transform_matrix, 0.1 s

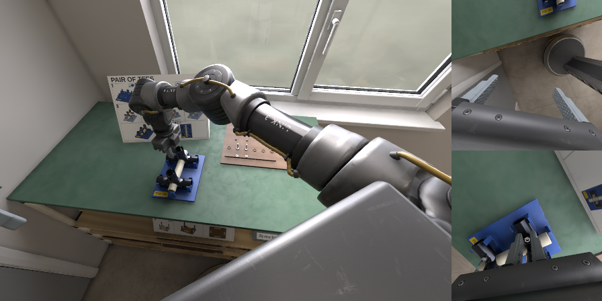R 627 -30 78, 0 0 -100, 68 -74 0, 15. L 420 290 334, 0 0 -100, -87 -50 0, 110. Base. Camera 120 -33 655, 57 -27 -77, -43 -90 0
right matrix: 0.737 0.676 0.001 0.627 0.676 -0.737 0.002 -0.030 0.002 -0.001 -1.000 0.078; gripper: 0.015
left matrix: 0.499 -0.866 0.003 0.420 -0.866 -0.499 -0.003 0.290 0.004 -0.001 -1.000 0.334; gripper: 0.110
base: 0.000 0.000 0.000

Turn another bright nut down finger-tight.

right matrix: 0.284 0.959 0.000 0.625 0.959 -0.284 0.002 -0.028 0.002 -0.001 -1.000 0.078; gripper: 0.024
